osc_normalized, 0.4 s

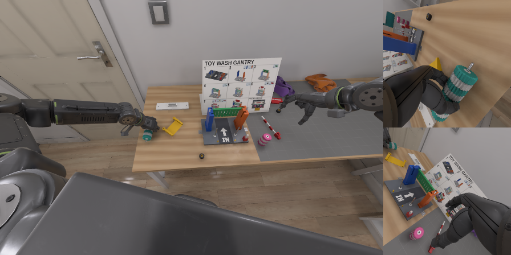R 502 -281 255, 0 1 -100, 82 57 0, 73, tips 12 -3 104, 20 82 106, 6 82 105, -8 34 56, -18 33 50. L 442 321 40, 31 38 -87, -17 92 34, 37, tips 13 -10 104, 20 -60 105, 6 -61 105, -8 -34 52, -17 -33 47. Base. Head 13 56. Camera 122 16 623, 54 12 -83, 22 -98 0

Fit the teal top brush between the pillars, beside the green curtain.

[0.000, 0.002, 0.001, 0.000, 0.000, 0.000, -0.81, 0.000, 0.000, 0.000, 0.000, 0.000, 0.000, 0.000, 0.000, 0.000, 0.000, 0.000, 0.000, 0.000, 0.000, 0.000, 0.077, -0.298, 0.478, 0.180, -0.106, -0.280, 0.43, 0.000, 0.000, 0.000, 0.000, 0.000, 0.000, 0.000, 0.000, 0.000, 0.001, 0.001, -0.013, -0.003, 0.000, -0.013, 0.000, 0.000, 0.000, 0.000, 0.000]
